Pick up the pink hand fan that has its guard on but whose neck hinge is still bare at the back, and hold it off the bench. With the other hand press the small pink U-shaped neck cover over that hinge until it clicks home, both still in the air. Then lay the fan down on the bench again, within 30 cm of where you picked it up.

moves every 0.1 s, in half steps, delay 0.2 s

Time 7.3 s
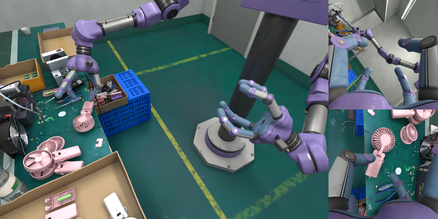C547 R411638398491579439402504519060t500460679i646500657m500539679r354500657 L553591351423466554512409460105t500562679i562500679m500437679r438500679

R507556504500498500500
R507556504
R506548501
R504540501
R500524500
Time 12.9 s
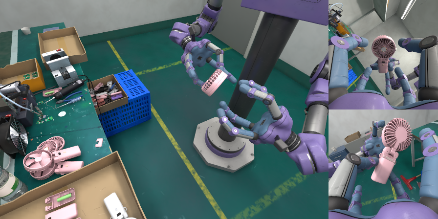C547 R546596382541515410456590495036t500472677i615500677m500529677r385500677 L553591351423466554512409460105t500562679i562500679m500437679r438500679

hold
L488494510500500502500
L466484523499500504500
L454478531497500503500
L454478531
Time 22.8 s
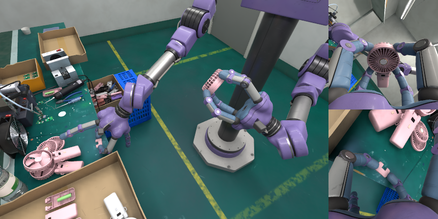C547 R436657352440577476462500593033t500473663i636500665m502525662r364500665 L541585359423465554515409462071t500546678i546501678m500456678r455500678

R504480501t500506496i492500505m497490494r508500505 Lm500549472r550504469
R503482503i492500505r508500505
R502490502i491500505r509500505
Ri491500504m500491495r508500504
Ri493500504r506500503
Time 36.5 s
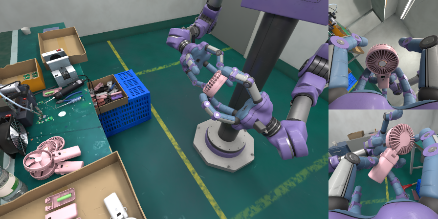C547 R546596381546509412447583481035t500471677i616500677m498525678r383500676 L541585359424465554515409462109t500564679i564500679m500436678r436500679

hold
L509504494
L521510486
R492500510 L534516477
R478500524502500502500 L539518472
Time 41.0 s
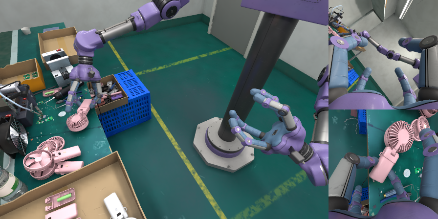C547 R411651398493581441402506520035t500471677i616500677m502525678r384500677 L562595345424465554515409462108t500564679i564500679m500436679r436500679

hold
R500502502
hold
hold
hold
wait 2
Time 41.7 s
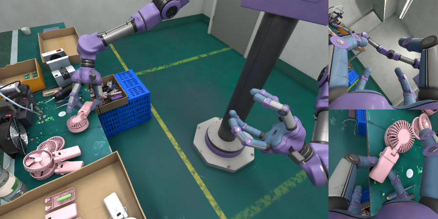C547 R411653398492579440402506521035t500470677i616500677m502525678r384500677 L562595345424465554515409462108t500564679i564500679m500436679r436500679

hold
R500504502t500528483m496453462r501500500
Rt500520490i499500500m497464477
Rt500507497m499487494
Rt500499500i501500500m500501501r499500500
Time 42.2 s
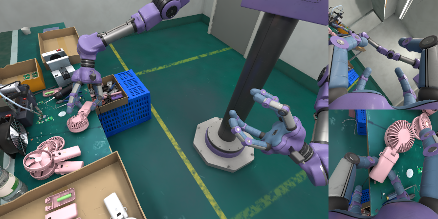C547 R411653398492579440402506521035t500470677i616500677m502524678r385500677 L562595345424465554515409462108t500564679i564500679m500436679r436500679

Rt500498499i501500500m500504500
Rt500497499m499506500
Rt500487500i514500492m498519500r485500492
Rt500486501i517500491m498518501r481500489
Rt500493501i519500489m498512501r481500488
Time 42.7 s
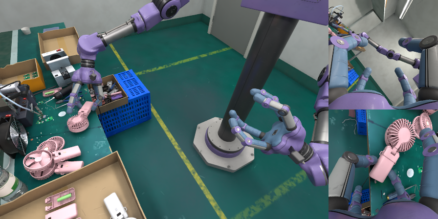C547 R411654399492579440402506521042t500466677i616500677m503527678r384500677 L562595345424465554515409462108t500564679i564500679m500436679r436500679

Rt500501501i516500489r484500489
Ri511500491m498502501r488500491
R500498500i509500492r491500493
R502484500i506500495
R504466501
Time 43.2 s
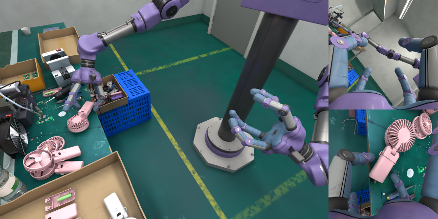C547 R411654398492579440402506521066t500457679i640500663m501542678r359500662 L562595345424465554515409462108t500564679i564500679m500436679r436500679

R508446502m500499500r499500499
R511436504r499500499
R517428508
R525426507
R527432508
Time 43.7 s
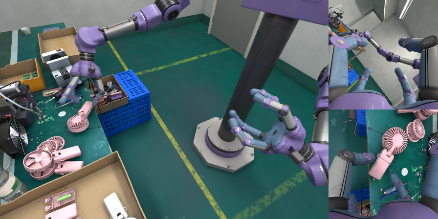C547 R413643399492580440402506521066t500457679i646500658m499543679r355500658 L562595344424465554515409462108t500564679i564500679m500436679r436500679

R527442508
R523452509
R519462506
R509478504
hold
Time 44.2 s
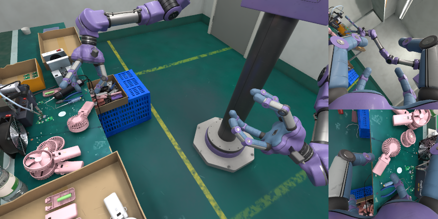C547 R420627401491580440402505521066t500457679i646500658m499543679r354500657 L562595345424465554515409462108t500564679i564500679m500436679r436500679

hold
R500500500
hold
hold
hold
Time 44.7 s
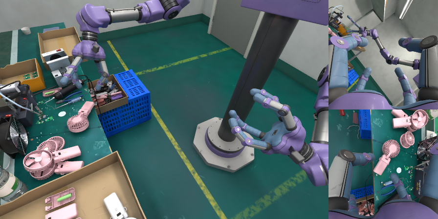C547 R421624402492579440402506521066t500457679i646500658m499543679r354500657 L562595345424465554515409462108t500564679i564500679m500436679r436500679

hold
hold
hold
hold
hold
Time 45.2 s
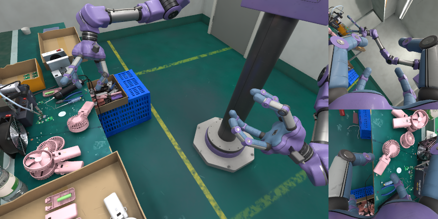C547 R421624402492579440402506521066t500457679i646500658m499543679r354500657 L562595345424465554515409462108t500564679i564500679m500436679r436500679

done
